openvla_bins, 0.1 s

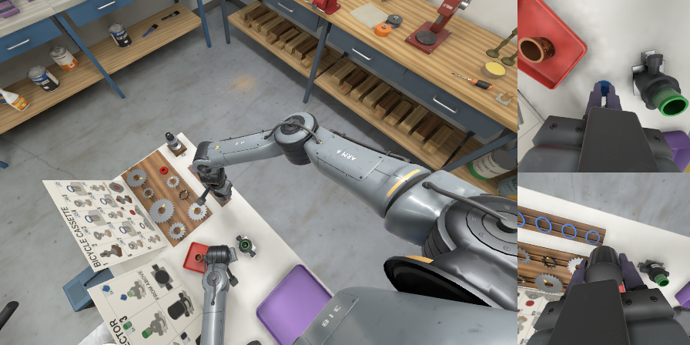R -153 84 893, 0 40 92, 93 34 -15, 56. L -130 358 893, 0 40 92, 94 -31 14, 12. Base. Camera 1807, 0 -40 -92

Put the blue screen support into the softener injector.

128 128 128 128 128 128 121 128 121 114 128 128 128 0 128 128 128
